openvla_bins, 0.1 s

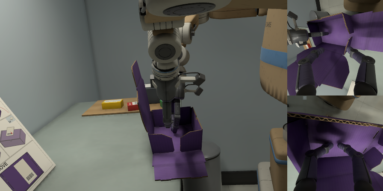R 99 106 885, -5 100 3, 5 3 -100, 10, tips 0 -13 145, 0 14 147. L 64 41 719, 10 64 76, -6 77 -63, 60, tips 0 39 146, 0 -38 147. Base. Camera 344, -11 -96 -24

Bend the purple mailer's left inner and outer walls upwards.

128 128 128 128 128 128 40 128 127 128 128 128 128 131 135 112 132 131 125 122 128 128 128 128 128 128 128 128 128
